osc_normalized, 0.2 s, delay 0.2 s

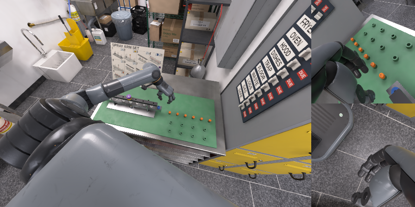R 13 -337 701, -78 0 -62, 62 1 -78, 32, tips 17 23 124, 26 71 125, 6 71 124, -15 71 121. L 492 192 1024, 1 1 -100, -14 99 1, 35, tips 17 -21 123, 26 -72 125, 6 -73 125, -13 -40 67. Base. Head 31 57. Camera 110 36 1618, 46 27 -84, 51 -86 0

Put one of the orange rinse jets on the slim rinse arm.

[0.000, 0.000, 0.000, 0.000, 0.000, 0.000, 0.35, 0.000, 0.000, 0.000, 0.000, 0.000, 0.000, 0.000, 0.000, 0.000, 0.000, 0.000, 0.000, 0.072, -0.225, -0.053, 0.005, 0.008, 0.226, 0.27, 0.000, 0.000, 0.000, 0.000, 0.000, 0.000, 0.000, 0.000, 0.000, 0.000, 0.000, 0.000, 0.000, 0.000, 0.000, 0.000, 0.000]
